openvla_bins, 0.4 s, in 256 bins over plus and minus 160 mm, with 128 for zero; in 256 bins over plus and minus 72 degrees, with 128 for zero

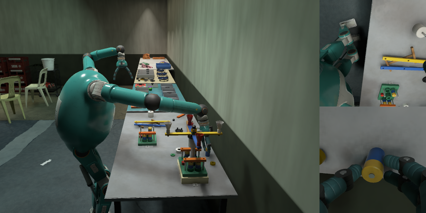R 284 251 1456, 18 97 14, -7 -13 99, 27, tips 0 -22 145, 12 21 147, -12 22 147. L -308 -240 2073, 8 99 11, 99 -9 12, 126, tips 0 75 145, 12 -74 147, -12 -74 147. Base. Camera 1506, 1 -96 -29

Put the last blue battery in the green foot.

128 128 128 128 128 128 11 128 129 128 128 125 128 128 124 128 128 128 128 128 128 128 255 128 128 128 128 128 128 128 128 128 128 128 128
